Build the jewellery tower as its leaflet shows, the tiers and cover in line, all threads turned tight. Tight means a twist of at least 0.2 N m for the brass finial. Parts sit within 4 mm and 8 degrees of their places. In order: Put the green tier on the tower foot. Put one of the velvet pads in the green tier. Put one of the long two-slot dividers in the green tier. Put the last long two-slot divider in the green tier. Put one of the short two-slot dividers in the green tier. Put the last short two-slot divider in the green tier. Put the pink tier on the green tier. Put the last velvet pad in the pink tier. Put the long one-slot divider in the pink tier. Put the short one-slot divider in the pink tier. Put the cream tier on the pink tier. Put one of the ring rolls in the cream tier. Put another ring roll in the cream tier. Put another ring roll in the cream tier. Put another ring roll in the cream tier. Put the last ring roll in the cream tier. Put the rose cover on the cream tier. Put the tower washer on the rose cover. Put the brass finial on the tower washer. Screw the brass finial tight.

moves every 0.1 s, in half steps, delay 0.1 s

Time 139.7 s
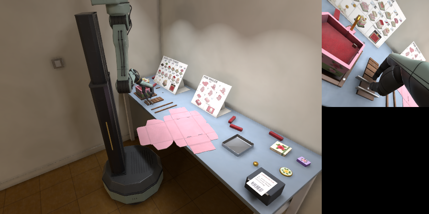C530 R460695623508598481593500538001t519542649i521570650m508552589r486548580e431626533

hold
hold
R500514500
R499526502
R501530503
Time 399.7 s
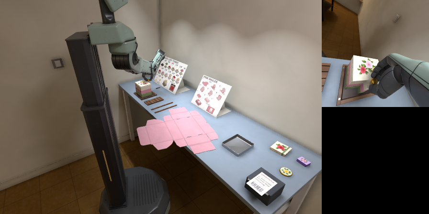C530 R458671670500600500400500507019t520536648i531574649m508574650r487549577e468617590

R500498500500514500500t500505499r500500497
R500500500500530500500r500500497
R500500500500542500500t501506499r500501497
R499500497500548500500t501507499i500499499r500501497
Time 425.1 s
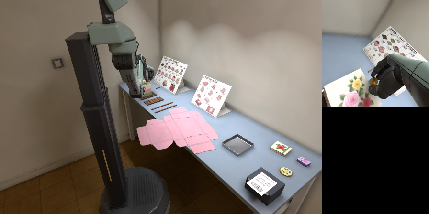C530 R457672670501600500547500588027t519533649i531579650m507580650r487551571e445652565

R503500499501422503500r500499506
R501502498501424503500r500498505
R503500499499424502500r500498504
R502498501499422502500
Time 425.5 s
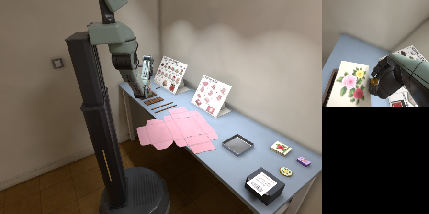C530 R458672669501600500482501598027t519533649i531579650m508579650r487549578e455652564

R502500501501422503500r500500501
R502500501501422503500
R503500499499422502500
R503498499496424503500
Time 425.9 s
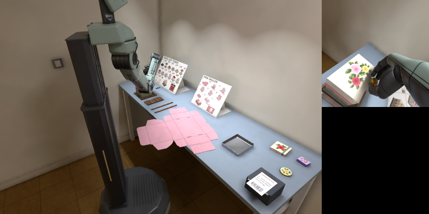C530 R458672670501600501435500576027t519533649i531579650m508579650r487548579e461646570

R502498501498442504500
R500498500499468502500
R499500497500488500500
hold
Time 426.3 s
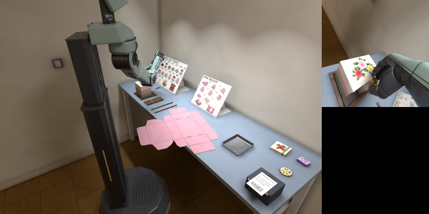C530 R458672670500600500413500548027t519533649i531579650m508579650r487549579e466635578

hold
hold
hold
hold
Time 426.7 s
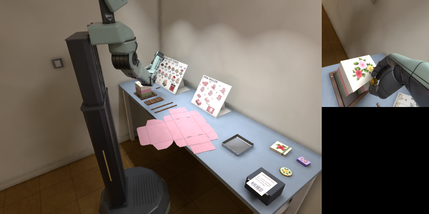C530 R458672670500600500412500548027t519533649i531579650m508579650r487549579e466635578

R500498500t500503500i500497500m500498500
Rt500506500i500493500m500495500
Rm500494500
Rt500501500i500493500m500494500
R500500500t500502499i500498499m500499499
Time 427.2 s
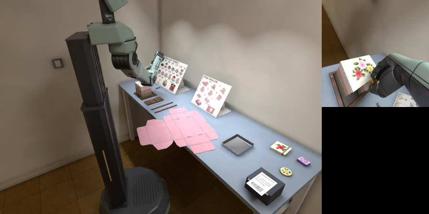C530 R458672670500600500413500548019t519536649i531574651m508575650r487549579e466635579

R500500500498498499500t502516495i499492497m499494497r500500499
Rt503531489i497487495m499488494r500500496
R500498500500500500500t505540483i496481493m499482492
R500498500500504500500r500500496
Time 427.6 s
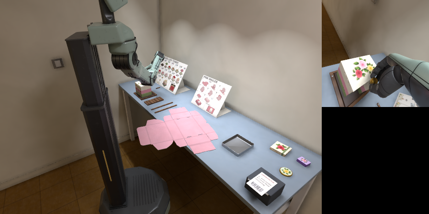C530 R458672670500600499412501548015t520538648i531571650m508573649r487549578e466634579

R500498500500520500500t505537484i497481492r500500497
R500498500500538500500r500500497
R498498499500548500500r500501497
R498498499501548498500
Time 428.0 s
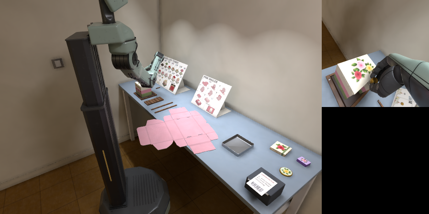C530 R458672670499600499423500564013t518539648i532570650m508573649r487549573e464641574

R498498499501548498500i496483493r500501497
R498498499500548500500
R500498500500548500500r500501497
R500498500501546498500
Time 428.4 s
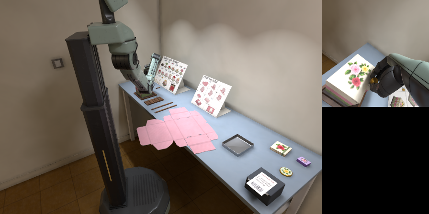C530 R458672670499600500448500585013t518539648i532570649m509573649r487550570e461647569

R500498500499546497500
R500498500498548499500t508537484m498482491r500501499
R500498500500548500500
R500498500501544498500
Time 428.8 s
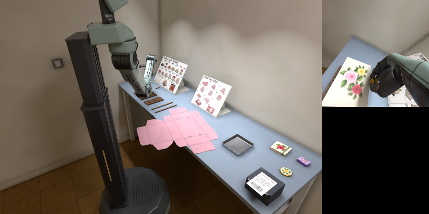C530 R458672670499600500482500598013t517539648i532570649m508573649r487551568e456652564

R500496500499528497500
hold
hold
hold
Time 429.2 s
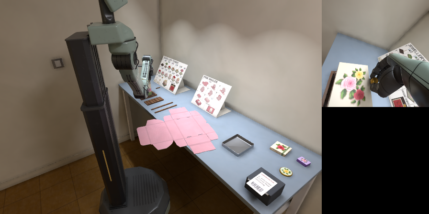C530 R458672670500600500503500600013t517540648i532570649m507573649r487551567e453653563

R500498500500500500500
hold
hold
R500498500500522500500
R500498500500542500500t509537484i496482493
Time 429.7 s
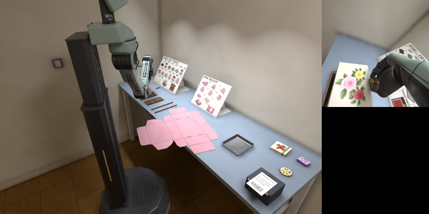C530 R458672670500600500505500600013t517540648i532570649m507573649r487551567e453653563

R500498500500550500500
R500498500498550499500
R500498500498550499500
R500498500499550497500
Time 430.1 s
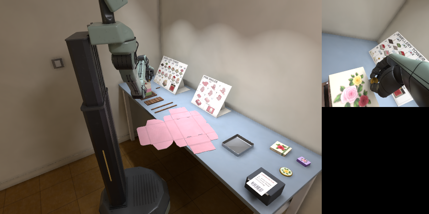C530 R458672670499600500541501591012t517540648i532570650m507573649r487551567e448653563

R500496500499550497500
R500496500498548499500t511537484i495482492
R501498498500530500500
hold
